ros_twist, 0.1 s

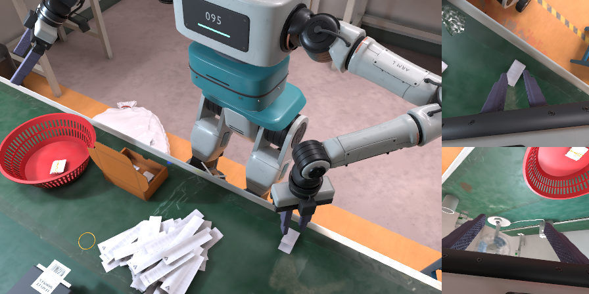R 457 -439 273, 58 -43 -70, 59 81 -1, 128. L 316 371 57, 0 0 -100, -74 67 0, 34. Base. Camera 797 526 881, -53 -41 -74, -61 79 -1

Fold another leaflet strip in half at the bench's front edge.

right_twist: {linear: {x: 0.000, y: 0.000, z: 0.000}, angular: {x: 0.00, y: 0.00, z: 0.00}}
right_gripper: {position: 0.128}
left_twist: {linear: {x: 0.007, y: 0.000, z: -0.022}, angular: {x: 0.00, y: 0.00, z: 1.58}}
left_gripper: {position: 0.034}
cmd_vel: {linear: {x: 0.000, y: 0.000}, angular: {z: 0.00}}
